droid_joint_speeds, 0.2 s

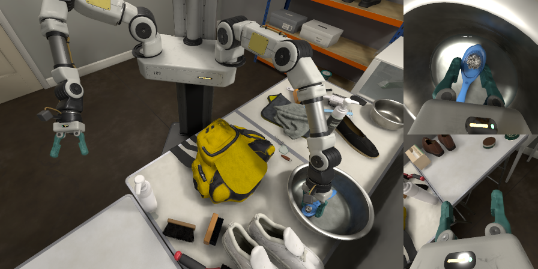R joints 67 57 53 113 -26 -13 -34, 568 -272 178, 82 22 -53, 26 -97 0, 72. L joints 43 76 13 58 -7 25 -86, 564 504 30, 39 11 -91, -70 -62 -37, 32. Torso joints 625. Camera 879 167 703, -65 -8 -76, -14 99 2

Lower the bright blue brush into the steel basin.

[0.00, 0.00, 0.00, 0.00, 0.00, 0.00, 0.00, 0.00, 0.00, 0.00, 0.00, 0.00, 0.00, 0.00, 0.00, 0.33, 0.000]
